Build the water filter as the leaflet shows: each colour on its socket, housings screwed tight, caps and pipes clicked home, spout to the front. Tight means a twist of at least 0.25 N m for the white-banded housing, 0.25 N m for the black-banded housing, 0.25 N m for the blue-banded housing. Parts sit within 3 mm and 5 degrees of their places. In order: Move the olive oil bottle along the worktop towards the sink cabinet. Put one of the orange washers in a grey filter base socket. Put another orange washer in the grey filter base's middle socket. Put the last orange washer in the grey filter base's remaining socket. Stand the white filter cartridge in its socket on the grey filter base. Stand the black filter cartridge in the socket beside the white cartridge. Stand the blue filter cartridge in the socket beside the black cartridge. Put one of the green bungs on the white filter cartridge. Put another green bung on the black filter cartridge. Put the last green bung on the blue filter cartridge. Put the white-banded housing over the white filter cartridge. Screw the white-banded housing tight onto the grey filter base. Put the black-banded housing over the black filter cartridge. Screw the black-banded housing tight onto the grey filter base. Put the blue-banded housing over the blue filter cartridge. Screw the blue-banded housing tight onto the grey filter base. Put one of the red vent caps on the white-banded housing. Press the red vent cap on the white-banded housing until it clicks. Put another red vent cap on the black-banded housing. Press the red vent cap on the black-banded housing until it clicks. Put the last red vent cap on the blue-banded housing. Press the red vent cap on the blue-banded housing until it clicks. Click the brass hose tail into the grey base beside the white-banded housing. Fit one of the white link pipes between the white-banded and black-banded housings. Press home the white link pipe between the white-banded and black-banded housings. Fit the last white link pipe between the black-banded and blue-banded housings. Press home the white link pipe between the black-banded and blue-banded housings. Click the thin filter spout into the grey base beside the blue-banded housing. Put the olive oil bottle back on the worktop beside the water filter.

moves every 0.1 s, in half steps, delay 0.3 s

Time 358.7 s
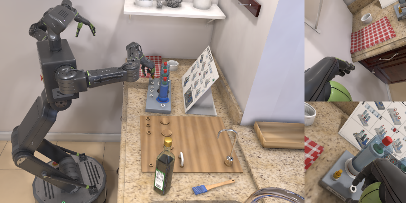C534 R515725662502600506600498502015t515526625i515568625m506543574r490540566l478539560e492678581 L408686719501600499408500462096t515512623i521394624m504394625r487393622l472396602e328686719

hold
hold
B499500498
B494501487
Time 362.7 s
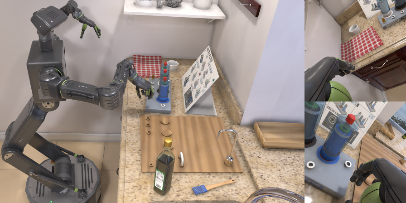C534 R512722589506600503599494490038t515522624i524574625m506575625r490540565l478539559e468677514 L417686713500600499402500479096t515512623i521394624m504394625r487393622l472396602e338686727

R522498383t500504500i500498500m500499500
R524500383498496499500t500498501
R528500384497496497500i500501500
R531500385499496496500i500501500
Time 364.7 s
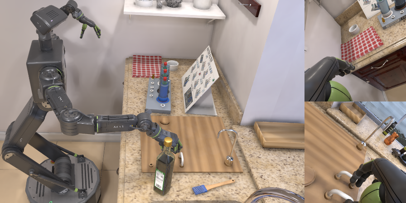C534 R543726493515599502599485504032t515523625i524571625m506570625r490540566l479539560e437682480 L417686712500600499402500479096t515512623i521394624m504394625r487393622l472396602e337686727

R499516502498500499500
R499530502t500506500i500495500m500496500
R499530502t500505500i500495500m500496500
R498528500500498500500t500505500i500495500m500496500
Rt500505500i500495500m500496500
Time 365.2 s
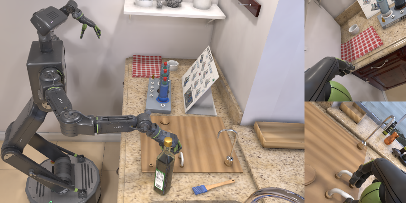C534 R543729493515599502599485504024t515528625i524566625m506567625r490540566l479539560e437684480 L417686712500600499402500479096t515512623i521394624m504394625r487393622l472396602e339687727

R500502500t500505500i500495500m500496500
R499498502t500505500i500495500m500496500
Rt500505500i500495500m500496501
Rt500500499i500499499m500496500
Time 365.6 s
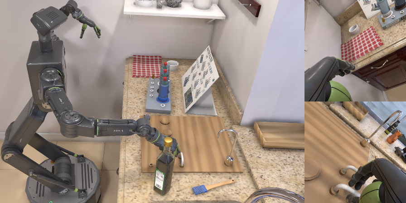C534 R543734493515599502599485505012t515534625i524560625m506562625r490540566l479539560e437684480 L417686712500600499402500479096t515512623i521394624m504394625r487393622l472396602e339687727

Rt500500499i500500499m500495500
Rt500508498i499496499m500498499
Rt501517495i499492498m500497497r500500497l500500498
Rt502523492i498489497m499494496l501500497
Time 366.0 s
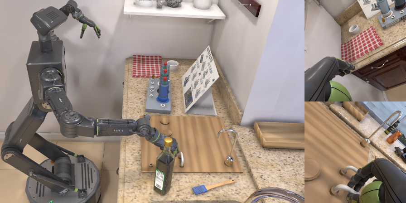C534 R543734493515599502599485504008t515535625i524558625m506558626r490540566l479539560e437684480 L417686712500600499402500479096t515512623i521394624m504394625r487393622l472396602e339687727

Ri498489496m499492496r500500497
Rt502519493r500500497l501501498
Rr500500497l501500498
Rl500500498
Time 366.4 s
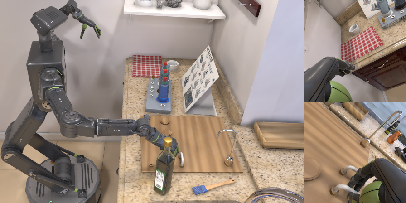C534 R543734493515599502599485505005t515538624i524557626m506558625r490540564l479539558e437684480 L417686712500600499402500479096t515512623i521394624m504394625r487393622l472396602e339687727

Rr500500497l500500498
R500500502
R501500504i497489496r500501497l500501498
hold
hold
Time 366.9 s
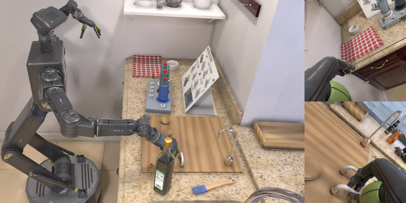C534 R543734493515599502599485504005t515538625i524557626m506558625r490540559l479540554e437684480 L417686712500600499402500479096t515512623i521394624m504394625r487393622l472396602e339687727

R500496502t503519493i498488496r500501499l500501498
R499476502
R497452505
R489438515500502500500r499501499
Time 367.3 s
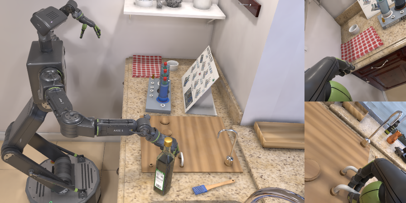C534 R543734493515599502599485504005t514538625i523557626m506558625r490541557l478541552e437684480 L417686712500600499402500479096t515512623i521394624m504394625r487393622l472396602e339687727

R477434531
R460438555
R448446581500502500500
R444456599
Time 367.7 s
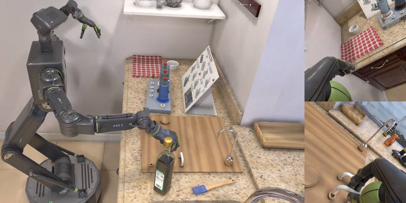C534 R540722497515599502599485504005t514538625i523557626m506558625r490542556l478542551e435682479 L417686712500600499402500479096t515512623i521394624m504394625r487393622l472396602e339687727

R446468606500502500500
R449476610500502502500
R453484615500502502500e527490516
R458490618e541488525
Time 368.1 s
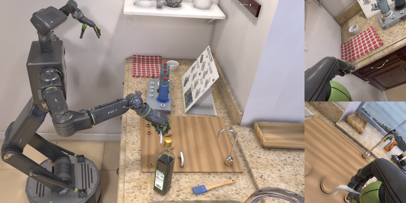C534 R529713517516599501599484502005t514538625i523557626m506558625r490542556l478542551e432681478 L417686712500600499402500479096t515512623i521394624m504394625r487393622l472396602e339687727

R462496619500502502500e551488530
R466500620
R473500620500502500500
R475506622
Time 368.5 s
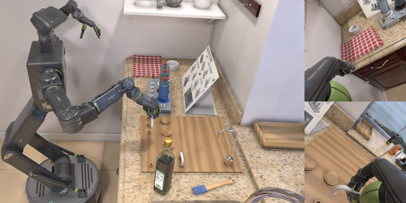C534 R519711542515599501599485501005t514538625i523557626m506558625r490542556l478542551e440679482 L417686712500600499402500479096t515512623i521394624m504394625r487393622l472396602e339687727

R479508623e578490579
R485510621500502502500
R490510622
R494514621500502500500t504519493i498488495m500493497r500501500
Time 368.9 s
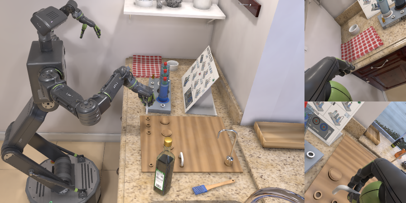C534 R514712569515599500599485500005t514538625i523557626m506558625r490542556l478542551e456677496 L417686712500600499402500479096t515512623i521394624m504394625r487393622l472396602e339687727

R498514622e554496616
R502514621502502500500e544496619 Le496498499
R507514618e533502622
R513514618e523504622
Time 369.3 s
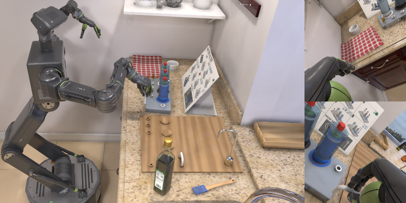C534 R512715597514599500599486498005t515538625i523556626m506558625r490543556l478542551e471677520 L417686713500600499402500479096t515512623i521394624m504394625r487393622l472396602e339687727

R515518618500502500500
R521514616
R526518613
R530516604501500498500
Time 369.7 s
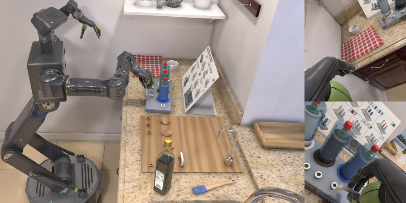C534 R515718623514599500599486496005t515538625i523556626m506558625r490543556l478542551e476677547 L417686713500600499402500479096t515512623i521394624m504394625r487393622l472396602e339687727

R529516592501502498500e474504610
R525514568 Le498500499
R519510541
R510504516
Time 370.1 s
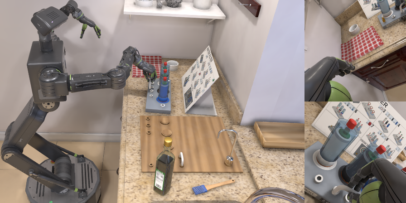C534 R521723647513599499599487495005t515538625i523556626m506558625r490543556l478542551e473680573 L417686713500600499402500479096t515512623i521394624m504394625r487393622l472396602e339687727

hold
R501496496
hold
hold
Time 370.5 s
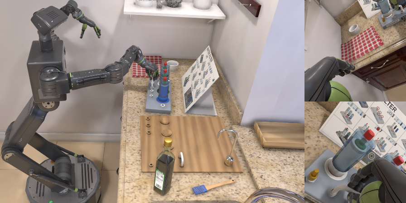C534 R524725653514599499599486495005t515538625i523556626m506558625r490543556l478542551e470680580 L417686713500600499402500479096t515512623i521394624m504394625r487393622l472396602e339687727

R500500498502504501500
R501502498503508503500
R501502496503510503500i498487494
R501500496502508501500
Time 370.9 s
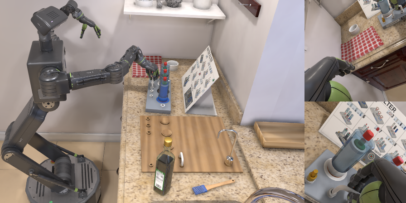C534 R524725653514599500599486494005t515538625i523556626m506558625r490543556l478542551e470680580 L417686713500600499402500479096t515512623i521394624m504394625r487393622l472396602e339687727

R501502496502504501500
R499504496
R499504496
R499506496
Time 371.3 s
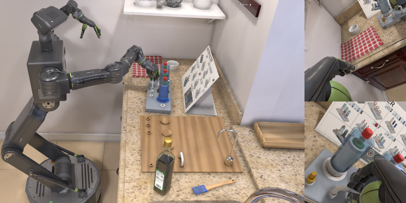C534 R525726653512599501599488488005t514537625i525556625m506558625r490543556l478542551e469681581 L417686713500600499402500479096t515512623i521394624m504394625r487393622l472396602e339687727

R500498498
R499496496
hold
hold
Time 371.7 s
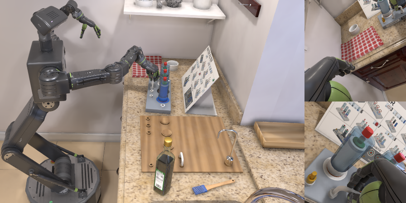C534 R525726653511599501599489488005t514537625i525555625m506558625r490543556l478542551e469681582 L417686713500600499402500479096t515512623i521394624m504394625r487393622l472396602e339687727

hold
hold
R497492495t505519493
R497484495
R497486497
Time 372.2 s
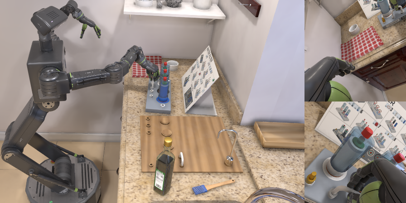C534 R525726653511599501599489488005t514537625i525555625m506558625r490543556l478542551e469681581 L417686713500600499402500479096t515512623i521394624m504394625r487393622l472396602e339687727

R497492497
hold
hold
hold
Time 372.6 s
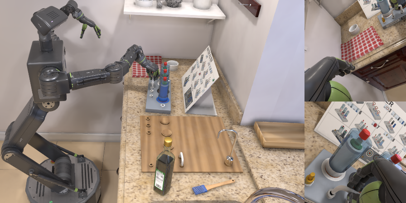C534 R524724653511599501599489488005t515537625i525556625m506558625r490543556l478542551e470680581 L417686713500600499402500479096t515512623i521394624m504394625r487393622l472396602e339687727

hold
hold
R497496495
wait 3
R500500500500504502500
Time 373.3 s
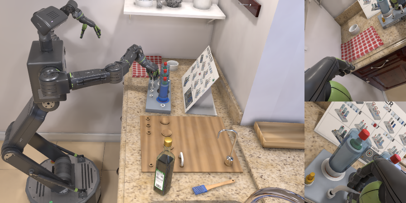C534 R524724652511599501599489488005t515537625i525556625m506558625r490543556l478542551e470680580 L417686713500600499402500479096t515512623i521394624m504394625r487393622l472396602e339687727

R502502500499508504500
R500504500497508505500
R500504498
R497504497
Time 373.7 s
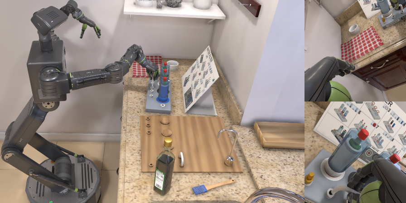C534 R524724653510599501599490486005t515537625i525556625m506558625r490543556l478542551e469680582 L417686713500600499402500479096t515512623i521394624m504394625r487393622l472396602e339687727

R499504496
R499504496
R498506499
R498506499
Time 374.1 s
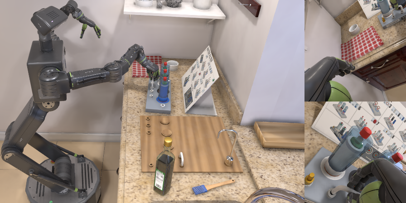C534 R525725653509600500598491484005t515537625i525556625m506558625r490543556l478542551e468681584 L417686713500600499402500479096t515512623i521394624m504394625r487393622l472396602e339687727

R499494496t506519493i496487495
hold
hold
hold
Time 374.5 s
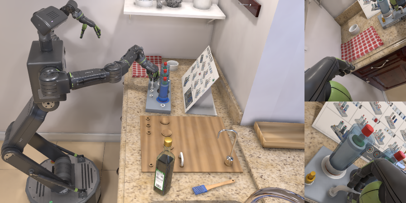C534 R525727653509600500598492483005t515537625i525556625m506558625r490543556l478542551e468681584 L417686713500600499402500479096t515512623i521394624m504394625r487393622l472396602e339687727

hold
hold
R497490497
R497484497
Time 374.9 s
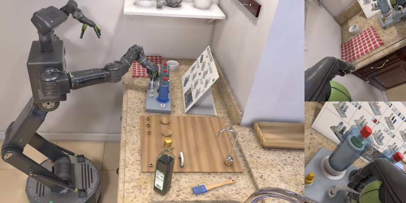C534 R525726653509600500598491484005t516537625i523556625m506558625r490543556l478542551e468681584 L417686713500600499402500479096t515512623i521394624m504394625r487393622l472396602e339687727

Rt505519493m500494498
R498494499
R498496499
hold
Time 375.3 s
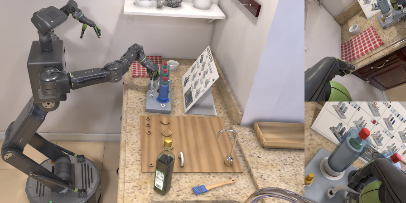C534 R525724653509600500598491484005t516537625i523556626m506557625r490543556l478542551e468680584 L417686713500600499402500479096t515512623i521394624m504394625r487393622l472396602e339687727

R499498496500498500500
R499500496502494501500
R498504499502490501500
R498504499
R498504499
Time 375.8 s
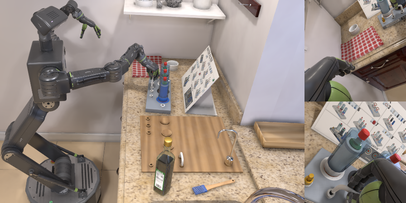C534 R525724653508600500598492485005t516537625i523556626m507558625r490543556l478542551e469680583 L417686713500600499402500479096t515512623i521394624m504394625r487393622l472396602e339687727

R498506499t504519493
R497506497
R497504497
R499504496
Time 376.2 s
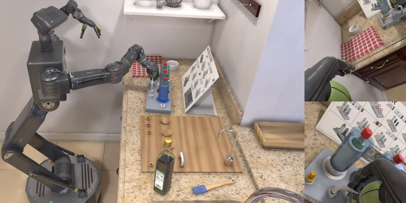C534 R524725653508600501599492488005t516537625i523556626m507558625r490543556l478542551e469681582 L417686713500600499402500479096t515512623i521394624m504394625r487393622l472396602e339687727

R499504496
R499504496
R500504498
R498502499
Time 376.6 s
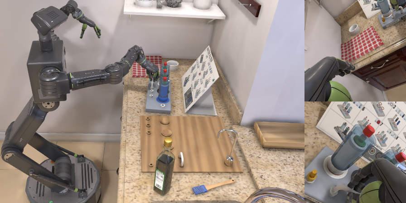C534 R524727653508600501599492488005t516537625i523556625m507558625r490543556l478542551e469682582 L417686713500600499402500479096t515512623i521394624m504394625r487393622l472396602e339687727

hold
hold
R499498496
hold
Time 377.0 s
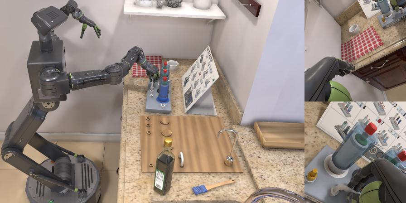C534 R524728653508600501599492488005t515537625i523556625m507558625r490543556l478542551e469683582 L417686713500600499402500479096t515512623i521394624m504394625r487393622l472396602e339687727

Rt503514495i498490496m499496498
Rt501505499i499497499m500498500
Rt500499500i500501500m500501500
Rt500497500i500503500m500503500
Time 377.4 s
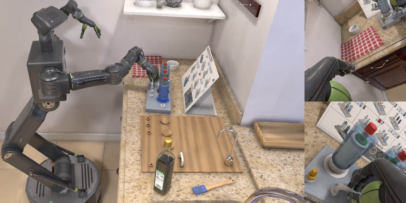C534 R524728653508600501599492488005t516537625i523556625m507558625r490543556l478542551e469683582 L417686713500600499402500479096t515512623i521394624m504394625r487393622l472396602e339687727

Rt500496500i500505500m500505500
Rt500489499i500511499m500511499r500498503l500498504
Rt500491500i500509500m500507500r500498506l500499503
Rt500495499i500505500m500504500r500499504l501498506
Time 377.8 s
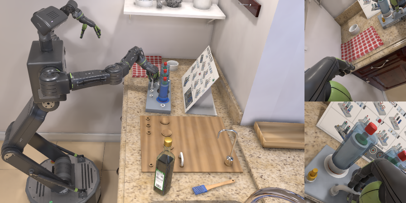C534 R524728653508600501599492488010t515534625i523559626m506560626r490543556l478542551e469683582 L417686713500600499402500479096t515512623i521394624m504394625r487393622l472396602e339687727

Rr500500502
Rr500500502l500500503
R498494499l500500502
R498482499r500500502
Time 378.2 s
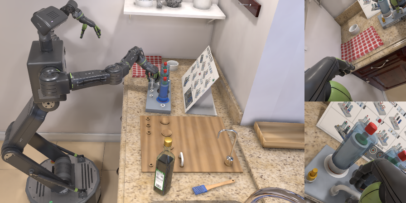C534 R524728653508600501599492488027t515526624i523568625m506568625r490541561l478539556e469683582 L417686713500600499402500479096t515512623i521394624m504394625r487393622l472396602e339687727

R495472497r500500502
R489474499499500496500r500500502l501500501
R483482498499500494500r500500502
R475492500498500492500
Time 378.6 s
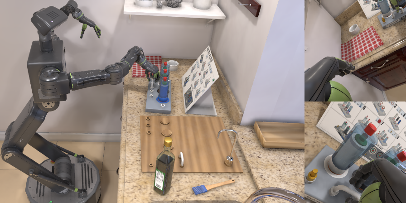C534 R524726653508600501599492488027t515526624i523568625m506568625r490541563l478539558e469681582 L417686713500600499402500479096t515512623i521394624m504394625r487393622l472396602e339687727

R473498501498500492500r500499501
R482500501
R493500498
hold
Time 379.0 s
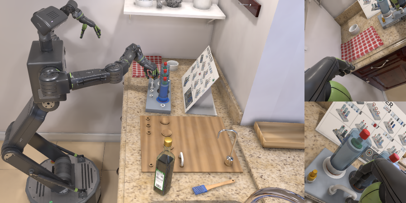C534 R521723653513599500599487489027t515526624i523568625m506568625r490541565l479539559e470681581 L417686713500600499402500479096t515512623i521394624m504394625r487393622l472396602e339687727

hold
hold
R498502499
R498506499
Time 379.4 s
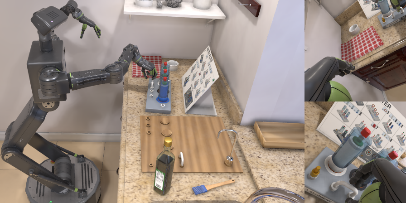C534 R519724653514599499598486489027t515526624i523568625m506568625r490540566l479539559e470681581 L417686713500600499402500479096t515512623i521394624m504394625r487393622l472396602e339687727

R498508499
R498508499
R497508497
R499506496
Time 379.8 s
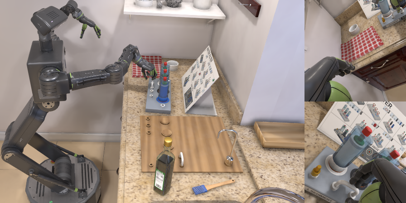C534 R519725654514599499598486489027t515526624i523568625m506568625r490540566l479539559e470682581 L417686713500600499402500479096t515512623i521394624m504394625r487393622l472396602e339687727

R499508496
R499512496
R497516497i501500500e499500502
R499520496
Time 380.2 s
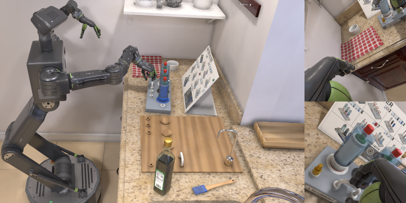C534 R519726654514599500598486489026t515526624i523567625m506567625r490540566l479539559e470682581 L417686713500600499402500479096t515512623i521394624m504394625r487393622l472396602e339687727

R499524496
R500528498
R500532498
R497536497i500499501
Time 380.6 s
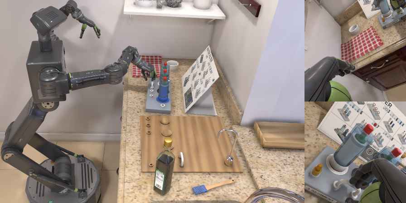C534 R519727654516599500598484488026t515526624i524568625m506566625r490540566l479539559e470682581 L417686712501600499402500479096t515512623i521394624m504394625r487393622l472396602e339687727

R497538497m500502501
R504502499500500500500
Ri499499501m500502501
hold
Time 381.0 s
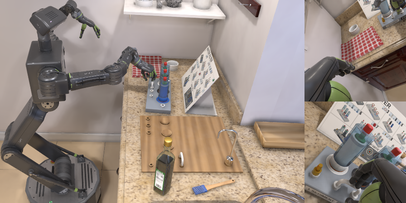C534 R519727654517598501598483488026t515526624i524568625m506566625r490540566l479539559e470682581 L416686712501600499402501479096t515512623i521394624m504394625r487393622l472396602e339687727

hold
R498502499
Rm500504502
Rt500497500i500503499m500507502
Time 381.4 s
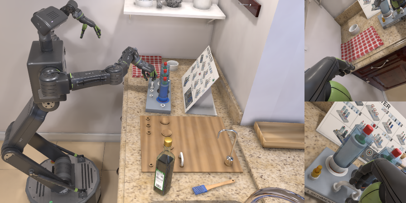C534 R520727654518598500598482488025t515526624i523567626m506565624r490540566l479539559e470682581 L417686713500600499402500479096t515512623i521394624m504394625r487393622l472396602e339687727

R499490496m501508502
R498476492m501509503
R493468473m500503501
R485470448500498502500m500498499
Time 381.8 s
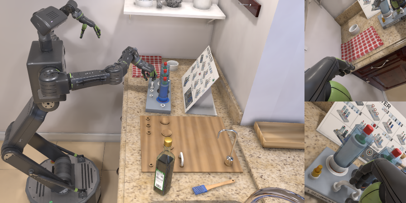C534 R520726654517599500598483488030t515524624i523569625m506570625r490540566l479539559e470682581 L417686713500600499402500479096t515512623i521394624m504394625r487393622l472396602e339687727

R481474418e526482413
R480478396500498500500m500498499
R482484381500496500500
R485488376500496502500
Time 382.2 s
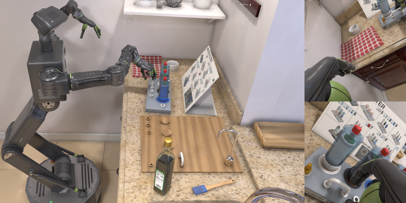C534 R517721644517599501598484489033t515523624i523570625m507572625r490540566l479539559e474679569 L417686713500600499402500479096t515512623i521394624m504394625r487393622l472396602e339687727

R490492372e498496379
R495494373499496502500e488496377
R499496374e477498378 Le496500499
R504498377499496502500e466500383
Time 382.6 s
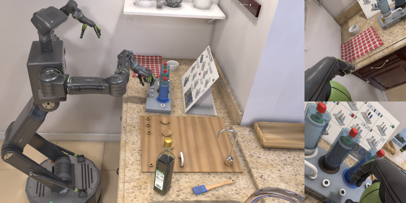C534 R515718617517599502598483491032t515523624i523570625m506571625r490540566l479539559e476678542 L417686712500600499402500479096t515512623i521394624m504394625r487393622l472396602e339687727

R509502374e457508385
R514498375500498500500e448506393
R519502378500496502500e439502396
R523504377
